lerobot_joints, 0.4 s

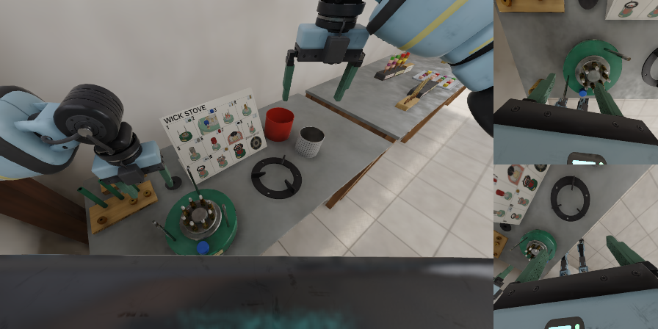R joints 117 26 -72 83 -82 114 -120, 499 -146 432, 0 0 -100, 0 -100 0, 110. L joints 100 58 -78 130 -87 98 95, 356 241 263, -1 1 -100, 40 -92 -1, 74. Torso joints 481. Base. Camera 136 0 618, 64 0 -77, 1 -100 0
{"right_j1.pos": 117.4, "right_j2.pos": 26.4, "right_j3.pos": -72.0, "right_j4.pos": 83.4, "right_j5.pos": -81.6, "right_j6.pos": 113.8, "right_j7.pos": -119.6, "right_grip.pos": 100, "left_j1.pos": 100.4, "left_j2.pos": 58.0, "left_j3.pos": -77.7, "left_j4.pos": 129.9, "left_j5.pos": -87.3, "left_j6.pos": 98.3, "left_j7.pos": 95.2, "left_grip.pos": 67, "t1.pos": 481.0, "forward.pos": 0.0, "left.pos": 0.0, "turn_left.pos": 0.0}

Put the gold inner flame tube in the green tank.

{"right_j1.pos": 117.4, "right_j2.pos": 26.6, "right_j3.pos": -72.0, "right_j4.pos": 83.4, "right_j5.pos": -81.6, "right_j6.pos": 113.8, "right_j7.pos": -119.7, "right_grip.pos": 100, "left_j1.pos": 100.6, "left_j2.pos": 57.9, "left_j3.pos": -77.8, "left_j4.pos": 129.9, "left_j5.pos": -87.2, "left_j6.pos": 98.3, "left_j7.pos": 95.4, "left_grip.pos": 67, "t1.pos": 480.9, "forward.pos": -1.1, "left.pos": -12.3, "turn_left.pos": 2.2}
